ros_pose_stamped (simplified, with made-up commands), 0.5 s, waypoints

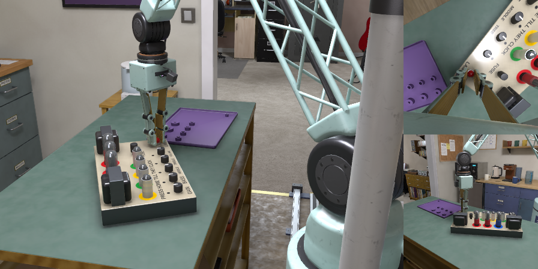R 702 -292 77, 0 0 -100, 23 97 0, 21. Base. Camera -98 750 595, 48 -80 -37, -86 -52 -1
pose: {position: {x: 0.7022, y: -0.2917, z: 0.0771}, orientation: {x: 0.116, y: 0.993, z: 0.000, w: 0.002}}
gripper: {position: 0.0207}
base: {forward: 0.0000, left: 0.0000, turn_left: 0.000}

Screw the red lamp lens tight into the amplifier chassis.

pose: {position: {x: 0.7022, y: -0.2917, z: 0.0781}, orientation: {x: 0.103, y: 0.995, z: -0.001, w: 0.002}}
gripper: {position: 0.0356}
base: {forward: 0.0000, left: -0.0001, turn_left: 0.000}
